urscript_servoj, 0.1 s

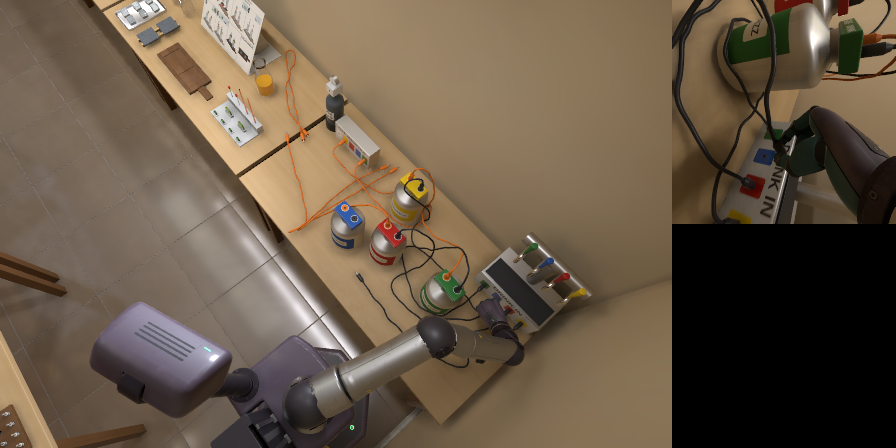R joints 13 78 -27 59 -87 -67 3, 710 -151 901, 61 -3 -79, 4 100 0, 3, tips 14 35 124, 17 60 126, 7 45 63, -10 43 56, -22 42 51. Torso joints 813. Base. Camera 152 -20 2332, 22 29 -93, 78 -63 -1
servoj([0.2226, 1.3607, -0.4690, 1.0378, -1.5226, -1.1721, 0.0591])
rq_move(248)
set_thumb([0.014, 0.035, 0.124])
set_index([0.017, 0.060, 0.126])
set_middle([0.007, 0.045, 0.063])
set_ring([-0.010, 0.043, 0.056])
set_little([-0.022, 0.042, 0.051])
set_torso([0.813])
set_base([0.000, 0.000, 0.0000])

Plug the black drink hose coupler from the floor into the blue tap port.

servoj([0.2475, 1.5389, -0.4713, 0.7902, -1.5518, -1.1656, 0.1569])
rq_move(255)
set_thumb([0.017, 0.057, 0.115])
set_index([0.020, 0.036, 0.116])
